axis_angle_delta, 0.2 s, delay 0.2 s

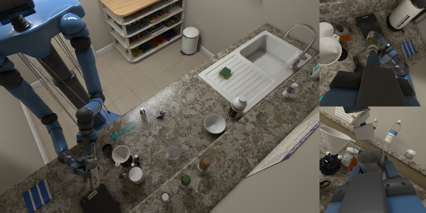R 685 -133 179, 87 48 11, 33 -73 61, 60. L 618 -85 269, 47 -42 -77, -53 -84 13, 0. Base. Camera 1103 79 1215, -43 28 -86, 61 79 -4

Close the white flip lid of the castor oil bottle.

right position: 0.0 0.0 0.1; rotation: -0.39 -0.92 0.02 0.2; gripper: 5.5
left position: 0.4 -0.2 0.2; rotation: -0.35 -0.93 0.14 0.1; gripper: 0.1
